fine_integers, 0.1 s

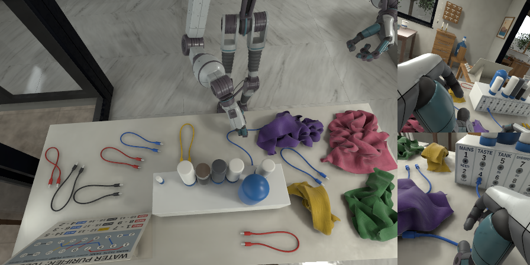R 594 -78 34, -1 43 -90, 100 0 -1, 12, tips 24 35 133, 26 81 135, 8 54 93. L 470 298 357, 24 -79 -56, -97 -17 -18, 12, tips 24 -36 133, 26 -81 135, 9 -55 93. Base. Camera 1052 -279 970, -43 -3 -90, 4 100 -5
59355,-7803,3430,-19710,-19694,-4302,1160,2428,3547,13329,2615,8058,13531,841,5435,9327,46982,29776,35659,17862,-16414,11078,1165,2395,-3570,13318,2582,-8083,13530,877,-5468,9251,0,0,0

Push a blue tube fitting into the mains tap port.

59309,-6795,1893,-20502,-19126,-4516,1158,2401,3464,13349,2634,8088,13482,841,5440,9335,46959,29797,35689,17856,-16418,11086,1190,2329,-3613,13349,2550,-8052,13524,877,-5472,9264,-1,-13,0
